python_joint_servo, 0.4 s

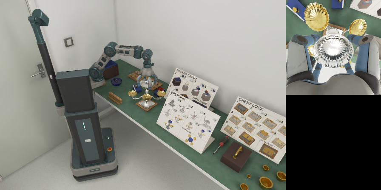R joints 68 49 29 70 2 81 59, -82 -552 1033, -1 0 -100, -100 -5 1, 116, tips 0 -67 157, 67 0 157, 0 67 157, -68 0 158. Torso joints 580. Base. Camera -1439 -217 2001, 77 -17 -62, -22 -98 0
arm.servo_j([1.188, 0.848, 0.502, 1.227, 0.030, 1.409, 1.024])
arm.gripper.move(0.116)
arm.move_thumb(0.000, -0.067, 0.157)
arm.move_index(0.067, 0.000, 0.157)
arm.move_middle(0.000, 0.067, 0.157)
arm.move_ring(-0.068, 0.000, 0.158)
torso.move(0.580)
base.move(0.000, 0.000, 0.000)

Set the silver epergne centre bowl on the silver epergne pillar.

arm.servo_j([1.189, 0.845, 0.504, 1.227, 0.039, 1.408, 1.018])
arm.gripper.move(0.135)
arm.move_thumb(0.000, -0.079, 0.157)
arm.move_index(0.079, 0.000, 0.157)
arm.move_middle(0.000, 0.079, 0.157)
arm.move_ring(-0.081, 0.000, 0.157)
